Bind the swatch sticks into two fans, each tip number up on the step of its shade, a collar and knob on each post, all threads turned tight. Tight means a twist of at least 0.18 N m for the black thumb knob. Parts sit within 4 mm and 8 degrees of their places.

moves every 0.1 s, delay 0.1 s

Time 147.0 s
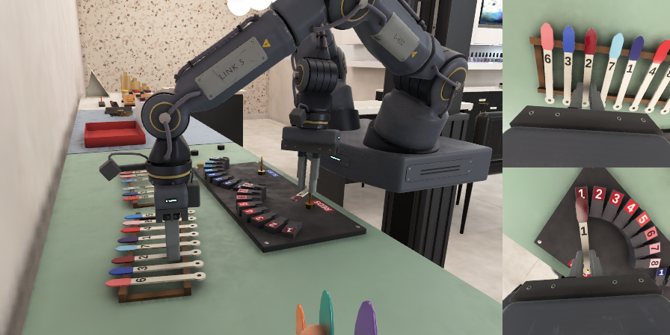C516 R530566442495599488408500538012e525447497 L470578394500600500477500597012e533474404

R500506502501500500500
R501508502502500499500
R500510501504500498500
R500511501505500498500
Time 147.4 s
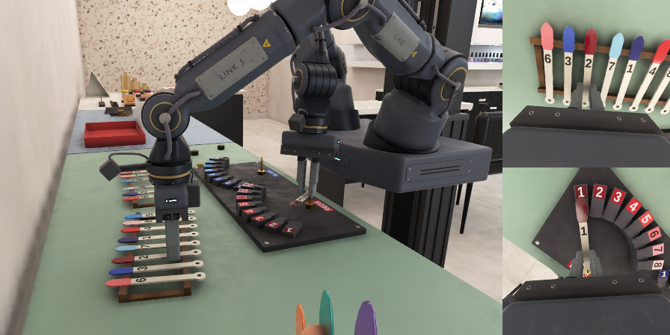C516 R530569442496599490408500539012e525448496 L470578394500600500477500597012e533474404

R500511501505500498500
R501511501505500498500
R501509501504500498500e490514494
R500507501503500499512
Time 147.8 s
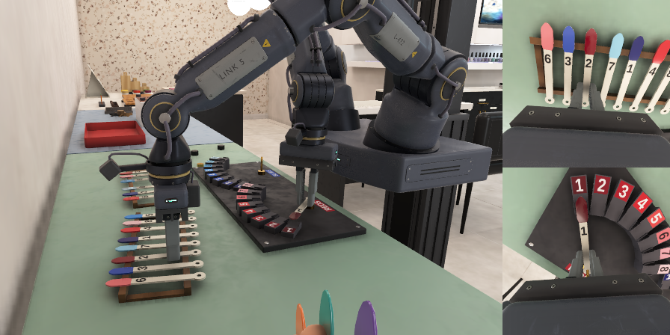C516 R530574442499600498408500539012e521454492 L470578394500600500477500597012e533474404

R500503501
R501501501501500500500
hold
R500498501
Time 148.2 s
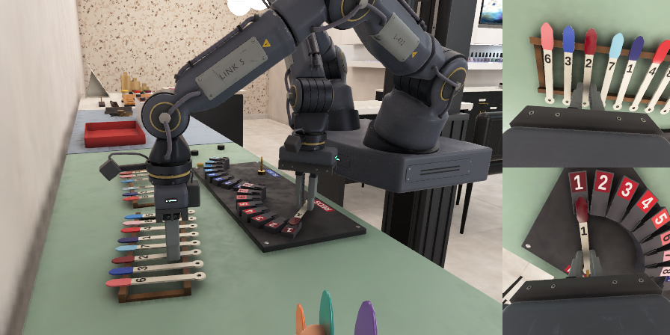C516 R530575442500600500408500539016e520456491 L470578394500600500477500597012e534474404

R500490501
R500481501 L500498501
R498472503 L501491501
R493468506500502500500 L502482502500499500500
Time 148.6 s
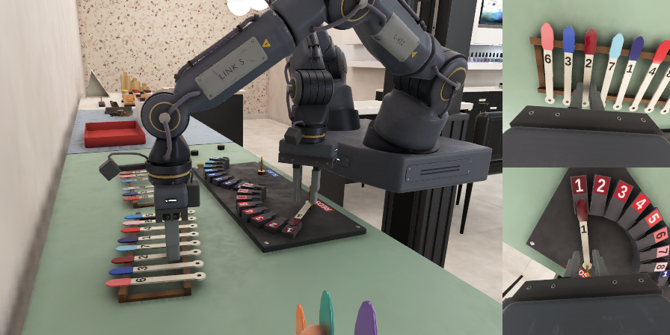C516 R530570442500600500408500539024e520454493 L470577394500600500477500597012e534474404

R485478513500504500500 L506471506500498500500
R476490520500506500500 L512465511500496500500
R467498528500508500500 L521470520499492501500
R460499532500509500500 L530478527499489502500
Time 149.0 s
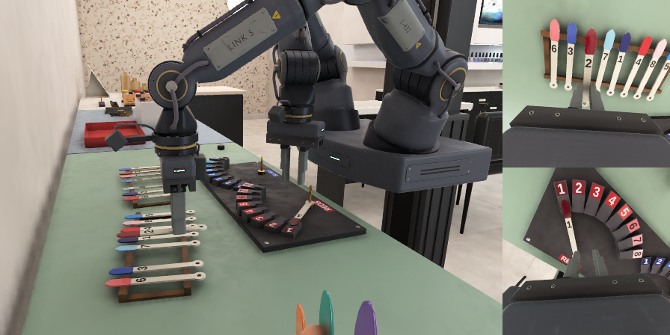C516 R522562448500600500411500545024e517448501 L473566397499600500473500596012e538465406

R456499534500510500500 L539488533499487502500
R457499534500510500500 L542496535500486502500
R456500535500511500500 L543500537499485502500
R457500534500510500500 L543499537499485502500
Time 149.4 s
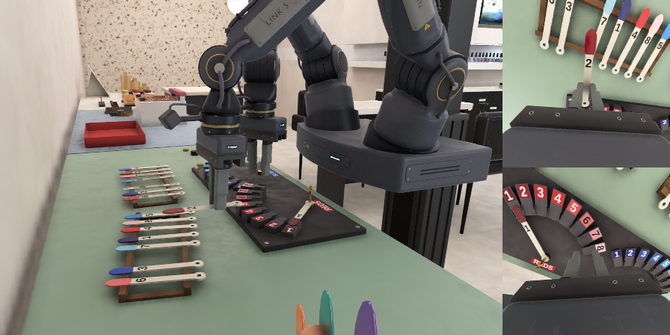C516 R504562462500600500418500558024e509445513 L489562410496600498454500589012e547450412

R458499534500510500500 L543499537499485502500
R457499534500510500500 L544499537499485502500e513478523
R457499534500510501500 L544500537498485502500e511480526
R457500533500510501500 L544500536498485501500e508482531
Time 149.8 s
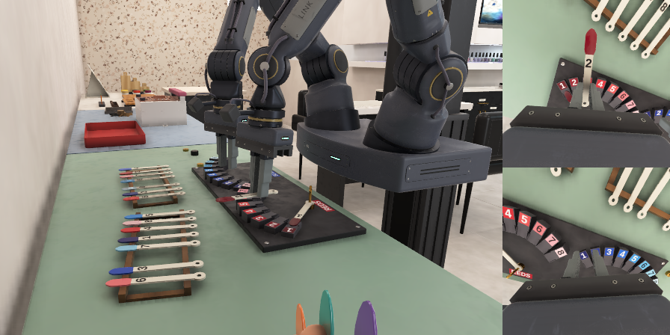C516 R485562476501600500428500569024e502445525 L508561426493600494436500577012e554439422

R457500533500511500500 L542500535499486501500
R456499534500511500500 L539500532499486501500
R456499534500510501500 L530502525499489501500
R456499534500510501500 L522504517499493501500
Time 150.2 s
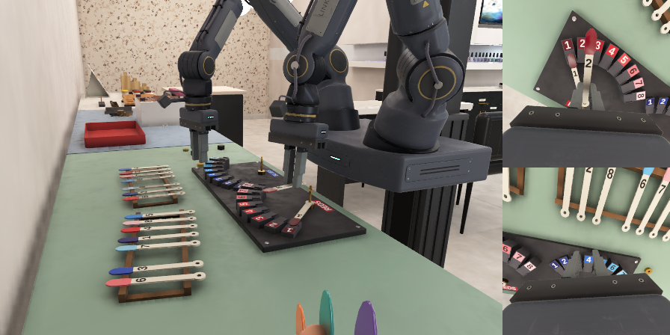C516 R466562490500600500439500580024e497447535 L524562439492599491422500562012e557431436

R457500533500510500500 L512504509499496500500
R458501533500510500500e486514520 L505503504
R458503532500510500500
R460507531500510501500
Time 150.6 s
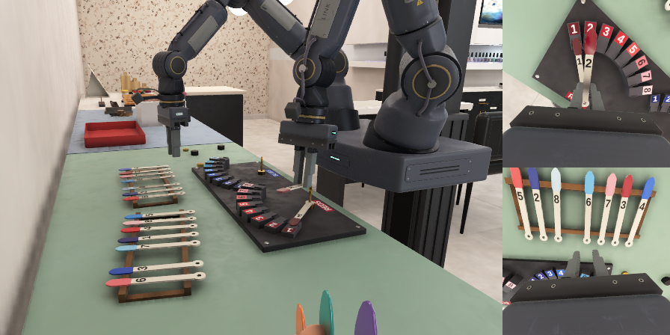C516 R448563505500600500452501588024e492451543 L528563443493599489419500558012e556430445

R464515528500509501500 L501500500
R472522522500507500500
R484520513
R492514507501502501500
